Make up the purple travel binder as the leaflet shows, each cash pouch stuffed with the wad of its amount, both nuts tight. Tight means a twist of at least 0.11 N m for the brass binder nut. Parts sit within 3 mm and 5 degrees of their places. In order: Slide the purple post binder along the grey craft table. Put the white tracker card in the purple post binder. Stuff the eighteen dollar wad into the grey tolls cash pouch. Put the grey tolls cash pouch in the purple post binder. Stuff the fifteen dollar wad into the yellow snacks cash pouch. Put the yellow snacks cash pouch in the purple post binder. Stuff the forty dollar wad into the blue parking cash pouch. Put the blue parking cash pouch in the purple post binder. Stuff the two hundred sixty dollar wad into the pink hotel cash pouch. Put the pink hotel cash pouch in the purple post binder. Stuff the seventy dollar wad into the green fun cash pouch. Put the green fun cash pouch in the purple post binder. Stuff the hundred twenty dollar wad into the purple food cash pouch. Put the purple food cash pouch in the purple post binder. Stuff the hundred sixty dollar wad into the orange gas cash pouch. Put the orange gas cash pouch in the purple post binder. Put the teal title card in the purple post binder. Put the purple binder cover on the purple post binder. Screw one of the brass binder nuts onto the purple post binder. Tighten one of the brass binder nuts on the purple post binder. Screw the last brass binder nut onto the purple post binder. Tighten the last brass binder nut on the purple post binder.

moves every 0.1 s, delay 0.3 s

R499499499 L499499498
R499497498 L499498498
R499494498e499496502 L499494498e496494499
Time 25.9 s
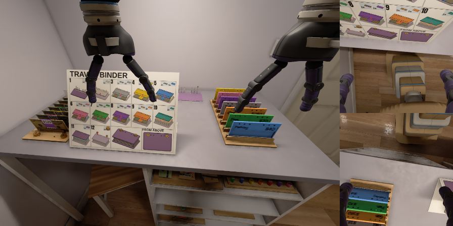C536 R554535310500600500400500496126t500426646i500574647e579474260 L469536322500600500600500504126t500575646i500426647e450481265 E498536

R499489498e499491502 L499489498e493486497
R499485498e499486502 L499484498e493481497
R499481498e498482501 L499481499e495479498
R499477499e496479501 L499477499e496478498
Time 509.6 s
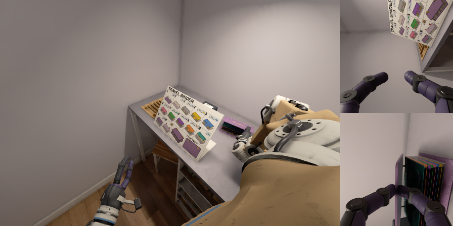C539 R615642387555521581484598486000t500494646i500507645e591564333 L461608316514500599500600500024t500520646i500480646e411602208 E460539

R498501496507500494500
R499500497505500496500
hold
R500498498
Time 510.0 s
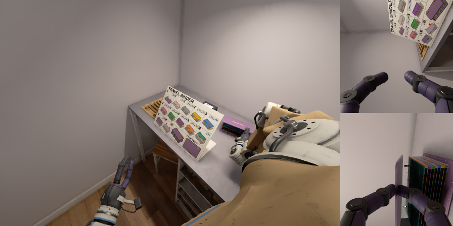C539 R614643387556509582492600495000t500494646i500507645e587571332 L461608316514500599500600500024t500520646i500480646e412602208 E460539

hold
hold
R499500499500502500500
R500501499500503500500
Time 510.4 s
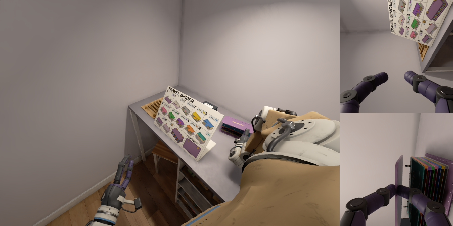C539 R614643387556507583493600496000t500494646i500507645e586573332 L461608316514500599500600500024t500520646i500480646e412602208 E460539

R500502499500503499500
R500502499
R500502497
hold
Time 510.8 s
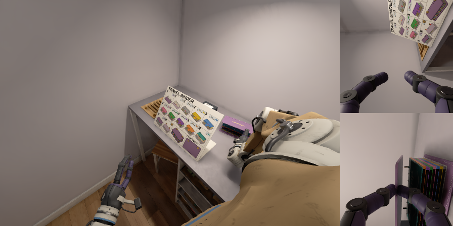C539 R614644387559507581494600497000t500494646i500507645e587574331 L461608316514500599500600500024t500520646i500480646e412602208 E460539

R499499497i500457462
R498498498
R498498499
R499499500
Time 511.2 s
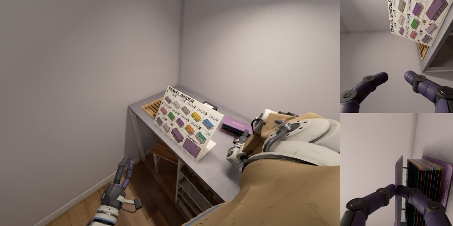C539 R614645386559506580494600496000t500494646i500507645e586575330 L461608316514500599500600500024t500520646i500480646e412602208 E460539

R500500499500500501500
R501500498499500501500
R501499498496500503500
R501498499493500505500
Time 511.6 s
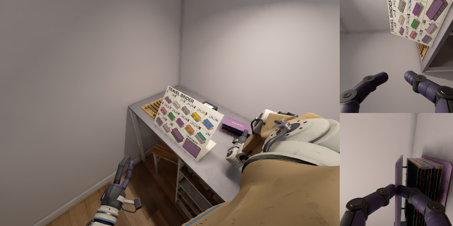C539 R614646387559507580494600496000t500494646i500507645e586575330 L461608316514500599500600500024t500520646i500480646e412602208 E460539

R501498500490500508500
R500499499487500510500
R500499499485500511500
R500499499485500511500
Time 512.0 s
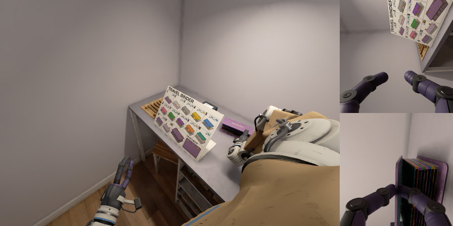C539 R614647387558518579487598487000t500494646i500507645e590570331 L461608316514500599500600500024t500520646i500480646e412602208 E460539

R500499500485500511500
R500499500485500512500
R500499500486500511500
R501499500487500510500
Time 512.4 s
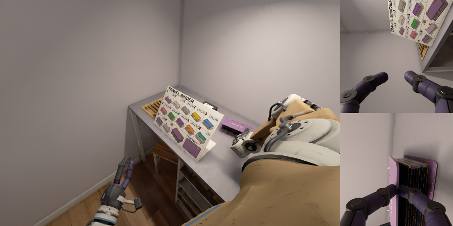C539 R614648387554543572472590467000t500495645i500508646e598558329 L461608316514500599500600500024t500520646i500480646e412602208 E460539

R501499499490500507500
R500499499493500505500
Rt500525485i500454460
hold
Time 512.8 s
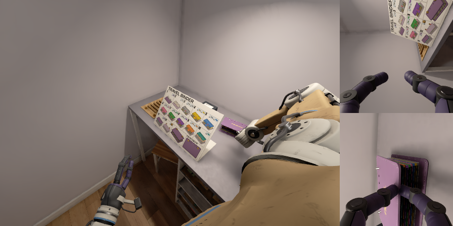C539 R614648387547561563462579452000t500496644i500509647e602550328 L461608316514500599500600500024t500520646i500480646e412602208 E460539

hold
R501498499t500513494i500472484
R502497500t500501500i500499500
R502495500t500498500i500502500
R502494501t500496500i500503499
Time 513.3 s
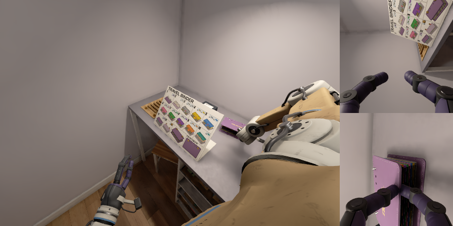C539 R614649387546564562460577450000t500496644i500509647e602549328 L461608316514500599500600500024t500520646i500480646e412602208 E460539

R502495501t500488500i500507498
R501496500t500486501
R498496496t500491501
R495496492i500501500
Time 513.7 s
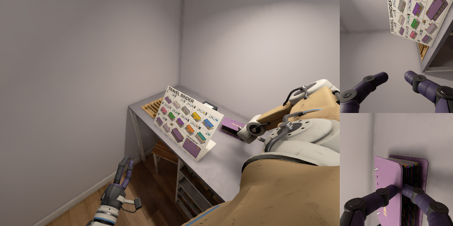C539 R615647388546564562460577450007t500491645i500514647e603548328 L461608316514500599500600500024t500520646i500480646e412602208 E460539

R492493488
R491490486
R492489489i500499500
R495490492
